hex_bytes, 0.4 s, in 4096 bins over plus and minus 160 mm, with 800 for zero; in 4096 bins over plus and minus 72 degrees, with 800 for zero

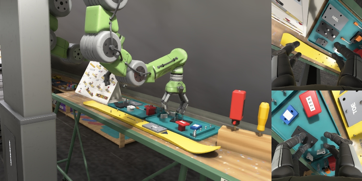R 196 321 1106, -1 100 -1, -99 -1 -17, 48, tips 18 -37 146, 18 28 147, -18 27 147, -18 -27 147. L -106 253 1390, 0 100 0, 94 0 -33, 94, tips 18 55 147, 18 -55 147, -18 -55 147, -18 55 147. Base. Camera 1249, 1 20 98, 100 -4 0

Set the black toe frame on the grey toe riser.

6C16137FF7FA7FE5F3D478008908018007C18018007C180180083880180080080080080080040C800800800800800800800800800800800800800800800
